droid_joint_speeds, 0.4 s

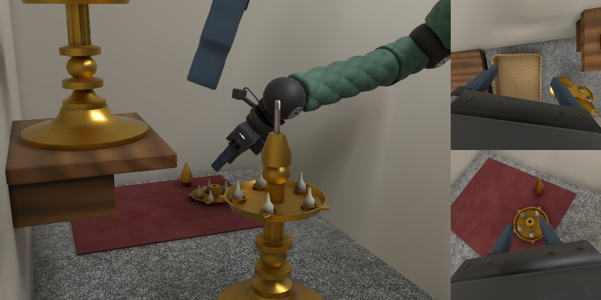R joints -4 50 -20 108 4 -69 76, 646 -542 862, 52 -42 -75, -63 -78 0, 54. L joints 51 33 -51 108 42 -102 40, 803 141 1155, 35 5 -93, -19 -97 -13, 110. Torso joints 915. Base. Camera 876 545 1205, -20 -94 -27, -98 21 0

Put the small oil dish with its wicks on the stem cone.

[0.07, -0.09, -0.01, -0.21, -0.07, 0.06, 0.05, 0.51, 0.00, 0.00, 0.00, 0.01, 0.00, 0.00, 0.00, 0.00, -0.001, 0.000, 0.000, 0.000]
